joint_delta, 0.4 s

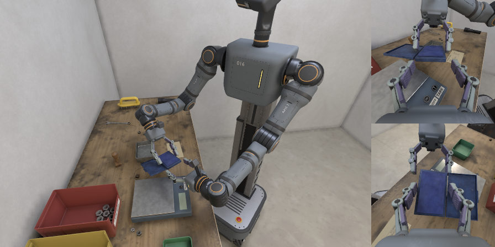R joints 12 23 99 73 -89 -68, 519 -152 132, 20 77 -61, 98 -20 7, 76. L joints 30 -10 58 69 -94 87, 526 -91 118, -17 -96 -21, -99 17 1, 85. Torso joints 825. Camera 935 306 766, -62 -52 -59, -63 78 -3

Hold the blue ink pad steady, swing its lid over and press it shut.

R499501500501502499486 L508518496515485501501
